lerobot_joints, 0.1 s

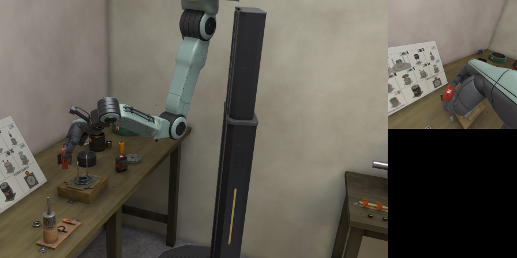R joints -52 13 106 -50 -107 112, 527 280 217, 49 18 -85, 34 -94 0, 27, tips 20 22 149, 20 82 150, 8 54 76, -14 52 67. Torso joints 762. Base. Camera 95 1588 828, -2 -93 -36, -100 -1 6
{"j1.pos": -51.6, "j2.pos": 13.1, "j3.pos": 106.3, "j4.pos": -50.0, "j5.pos": -107.4, "j6.pos": 111.7, "grip.pos": 23, "thumb_x.pos": 19.9, "thumb_y.pos": 22.1, "thumb_z.pos": 148.8, "index_x.pos": 20.3, "index_y.pos": 82.2, "index_z.pos": 150.0, "middle_x.pos": 8.1, "middle_y.pos": 54.0, "middle_z.pos": 75.7, "ring_x.pos": -13.5, "ring_y.pos": 52.2, "ring_z.pos": 67.4, "t1.pos": 762.2, "forward.pos": 0.0, "left.pos": 0.0, "turn_left.pos": 0.0}

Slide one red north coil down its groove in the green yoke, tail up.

{"j1.pos": -45.1, "j2.pos": 8.6, "j3.pos": 112.9, "j4.pos": -47.1, "j5.pos": -102.3, "j6.pos": 104.7, "grip.pos": 10, "thumb_x.pos": 25.0, "thumb_y.pos": 60.2, "thumb_z.pos": 137.7, "index_x.pos": 26.9, "index_y.pos": 46.3, "index_z.pos": 136.0, "middle_x.pos": 8.1, "middle_y.pos": 53.2, "middle_z.pos": 76.2, "ring_x.pos": -13.5, "ring_y.pos": 52.3, "ring_z.pos": 67.4, "t1.pos": 762.4, "forward.pos": 0.0, "left.pos": 0.0, "turn_left.pos": 0.0}
